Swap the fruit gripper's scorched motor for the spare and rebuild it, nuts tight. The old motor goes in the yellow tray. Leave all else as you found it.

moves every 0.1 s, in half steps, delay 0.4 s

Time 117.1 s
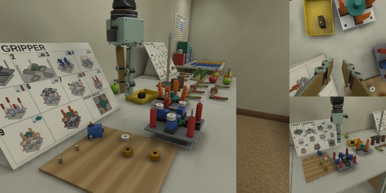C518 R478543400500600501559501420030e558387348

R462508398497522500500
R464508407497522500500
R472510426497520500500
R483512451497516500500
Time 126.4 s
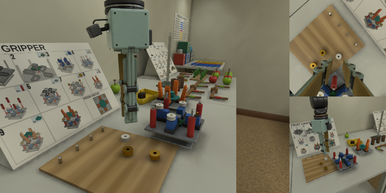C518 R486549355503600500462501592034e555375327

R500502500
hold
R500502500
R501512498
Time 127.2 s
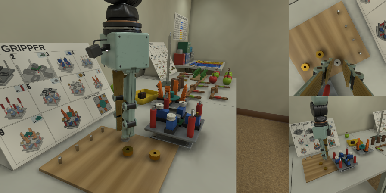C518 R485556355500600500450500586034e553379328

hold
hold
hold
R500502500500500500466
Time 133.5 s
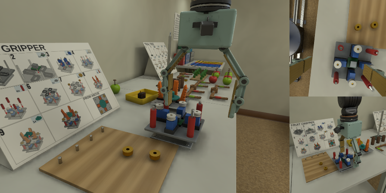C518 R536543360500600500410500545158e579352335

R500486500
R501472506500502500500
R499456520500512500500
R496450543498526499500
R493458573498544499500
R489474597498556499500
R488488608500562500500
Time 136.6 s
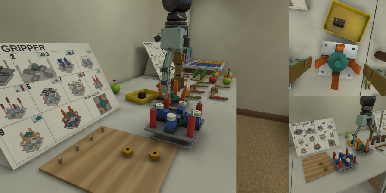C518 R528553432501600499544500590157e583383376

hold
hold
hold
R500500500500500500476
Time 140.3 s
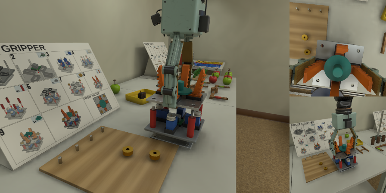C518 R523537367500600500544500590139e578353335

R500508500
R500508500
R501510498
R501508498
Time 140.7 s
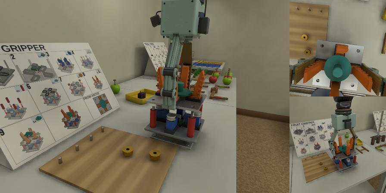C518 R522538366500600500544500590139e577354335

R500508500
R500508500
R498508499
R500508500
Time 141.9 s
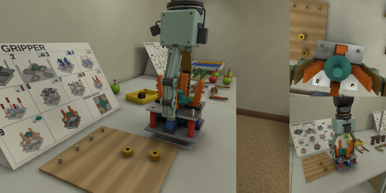C518 R523543367500600500544500590139e575357336

hold
R498500499500500500518
R499500502500500500500
hold
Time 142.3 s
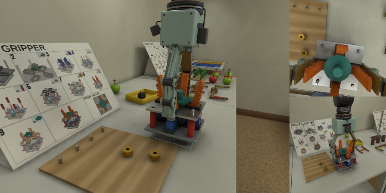C518 R523543367500600500544500590139e575357336

hold
R500498500
R501490498
R501478498
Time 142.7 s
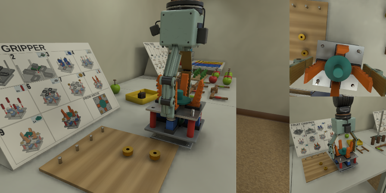C518 R522543367500600500544500590157e575357336

R498452499
R498426499
R500406500
R498398496
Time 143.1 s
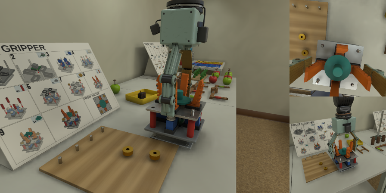C518 R523541366500600500544500590157e576356336

R490402484
R482410465
R468438444
R458466425
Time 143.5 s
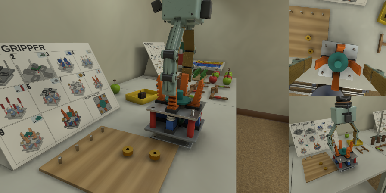C518 R522524366499600500544500590157e585345330

R450498412
R449516410
R454528420
R463532432
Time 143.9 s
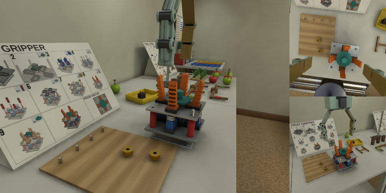C518 R517510356500600501544500590157e588338320

R475526452
R484516472
R493506489
hold
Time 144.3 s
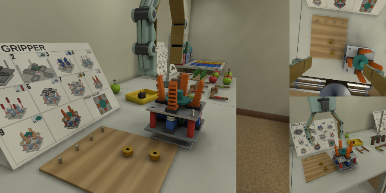C518 R507514339501600501544499590157e580341312

hold
hold
R500502500499502502460
R500500500500502500460
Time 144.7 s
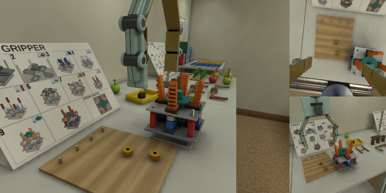C518 R505516335501600500544499590157e578343310

R500500500500500500460
R501500498500498500460
R500500500500500500460
R500500500500500500460
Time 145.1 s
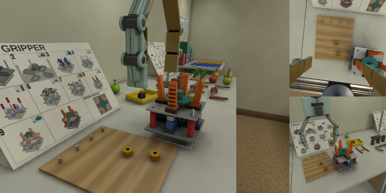C518 R505516336500600500545500589151e578343310

R500500500500500500460
R500500500500500500460
R500500500500500500460
R500500500500500500461
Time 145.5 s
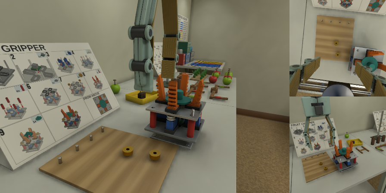C518 R505516335500600500544500590101e578343310

hold
hold
hold
hold
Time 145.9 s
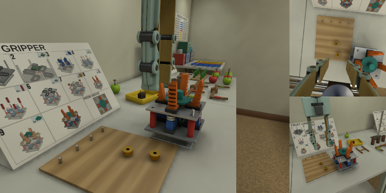C518 R505516335500600500544500590043e578343310

R500502500
R500512500
R500526500
R500550500
R500568500
R500578500
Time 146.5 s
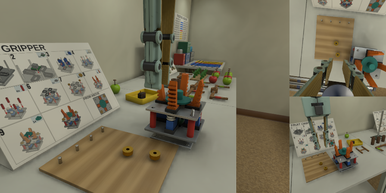C518 R505516335500600500544500590033e578343310

R500582500
R500582500
R500584500
R502582501
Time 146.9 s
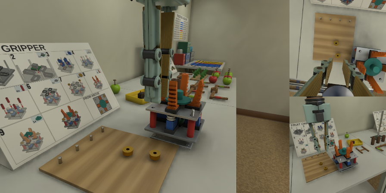C518 R505528335501600500544500590033e571350313

R502578501
R500568500
R500554500
R500538500
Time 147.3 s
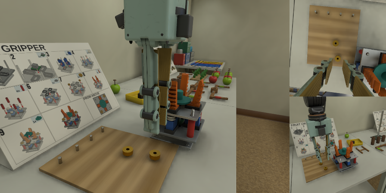C518 R505545335501600500544500590033e562361316

R500524500
hold
hold
R500500500
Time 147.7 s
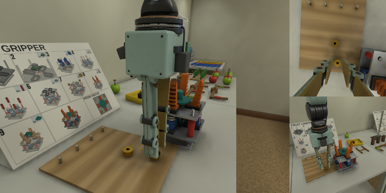C518 R505558336501600500544500590033e556369318

hold
R500502500500500500466
hold
hold
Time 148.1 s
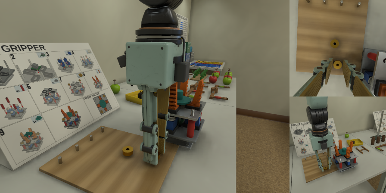C518 R505560336500600500544500590033e556370318

hold
hold
hold
R500496500
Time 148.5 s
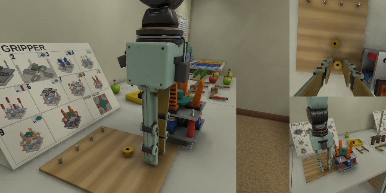C518 R505560336500600500544500590030e555370318

R500486500
R500468500
R500442500500496500500
R502420501500486500500
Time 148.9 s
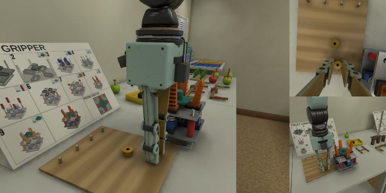C518 R505560336500600500544500590024e556370318

R502402504498464499500
R503396510500442497500
R503396518500426497500
R506400525500420497500
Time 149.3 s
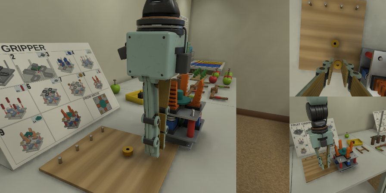C518 R505552336499600500542500591024e561362316

R508408535500420497500
R509414543500422497500
R512424556500424497500
R514432562500426497500
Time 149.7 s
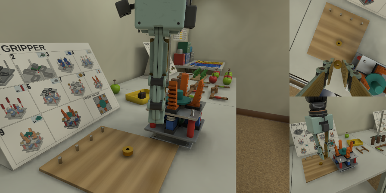C518 R506531338499600500501500600024e573349315

R517444572500428497500
R519454579500428500500
R519466585500428500500
R520478587501428498500
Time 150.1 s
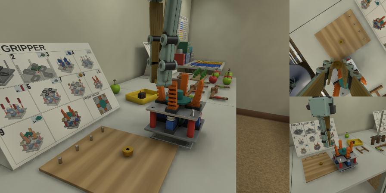C518 R508514348500600500448500585024e583341318

R520490587503428500500
R519514582503428500500
R518536576503428500500
R513564561503430500500
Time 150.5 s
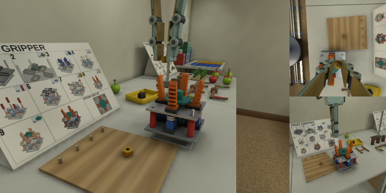C518 R512504364500600499412500548024e589340326

R510586542503434500500
R507596523503450502500
R503592510503472502500
R502570501
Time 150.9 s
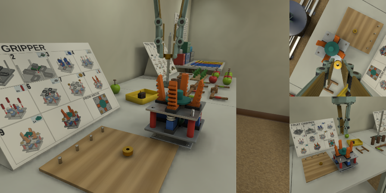C518 R515509380501600499400501497024e587345336

R500548497
R500524497
R498508499502500501500
hold
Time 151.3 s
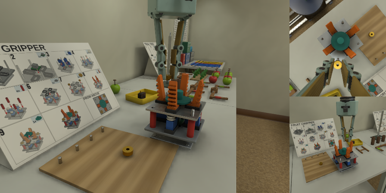C518 R517527385501600499405500468024e581355343

hold
hold
R501502498
R500504500
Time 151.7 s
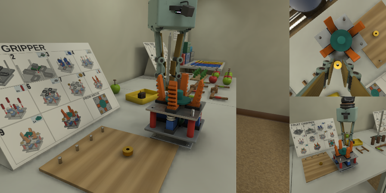C518 R517532385500600500405500468024e580356343

R500506500
R500508500
R500510500
R500510500
R500510500
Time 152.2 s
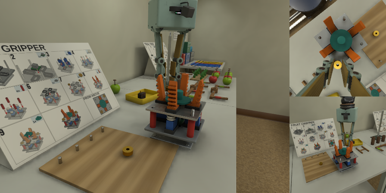C518 R517532385500600500405500468024e579357343

R500514500
R500514500
R500508500
hold
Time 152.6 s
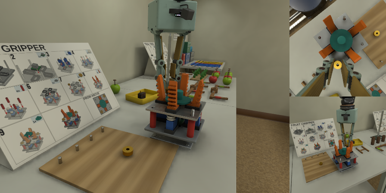C518 R517534385500600500405500468024e579358344

hold
hold
hold
hold
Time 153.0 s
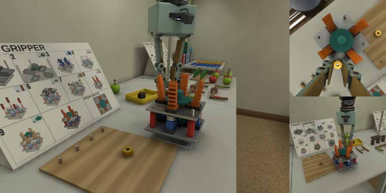C518 R517536384500600500405500468024e578359344

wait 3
R499500502502534501500
R499500502502568501500
R499500502500584500500
R499500502500584500500
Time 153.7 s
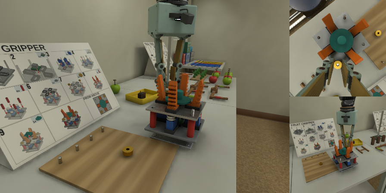C518 R517536384500600500405500468024e578359344

R499500502502584501500
R499500502502584501500
R499500502500584500500
R499500502500584500500
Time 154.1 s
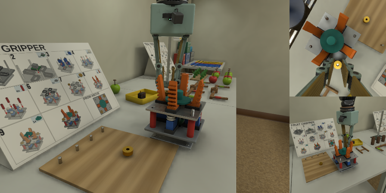C518 R517536384500600500402500520024e578359344

R499500502500584500500
R500500500500584500500
R500500500500584500500
R500500500500584500500
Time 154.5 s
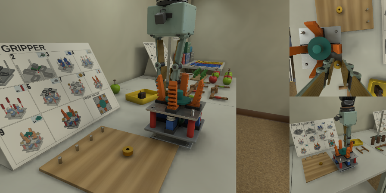C518 R517536385500600500431500572024e578359344

R500500500500584500500
R500500500500584500500
R500500500500584500500
R500500500500584500500
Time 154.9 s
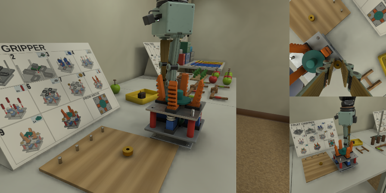C518 R517536385500600500484500599024e578359344

R500500500500584500500
R500500500500584500500
R500500500500584500500
R500500500500584500500
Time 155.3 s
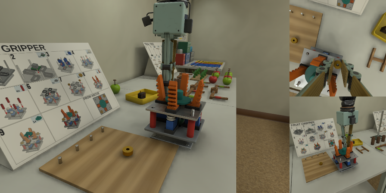C518 R517536385500600500544500590024e578359344

R500500500500582500500
R498500499500582500500
R498500499500584500500
R498500499500584500500
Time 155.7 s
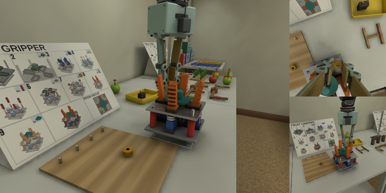C518 R517536385500600500587500549024e578359344

R500500500500584500500
R498500499500582500500
R498500499500582500500
R498500499500584500500
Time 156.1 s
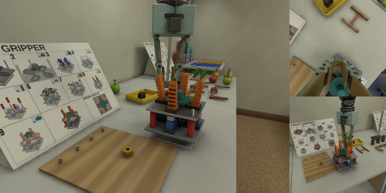C518 R517536385500600500600500491024e578359344

R498500499499584502500
R498500499499584502500
R498500499500582500500
R497500500500582500500
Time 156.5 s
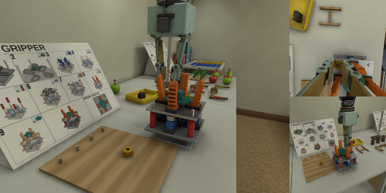C518 R517536385500600500577500436024e578359344

R497500500499582502500
R497500500499572502500
R497500500500540500500
R497500500500512500500
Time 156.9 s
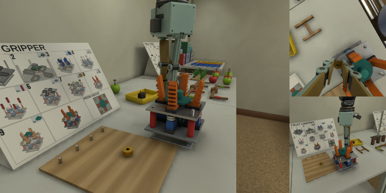C518 R517536385501600500527500404024e577359344

hold
hold
R498500499500496500510
R498500499499490502506
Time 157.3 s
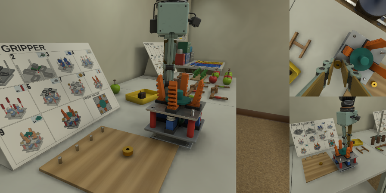C518 R517536385501600500494500400024e577359344

R499500502494468501500
R500500503490446500500
R500500503488432498500
R499500502492426501500
R500500500495418503500
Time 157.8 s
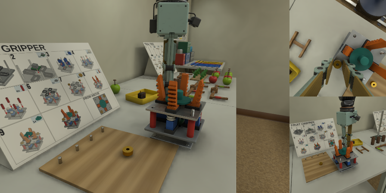C518 R517536384500600499499499400032e578360345

R500502500496414505500
R500502500498414506500
R502500501498414506500
R502500501498416506500
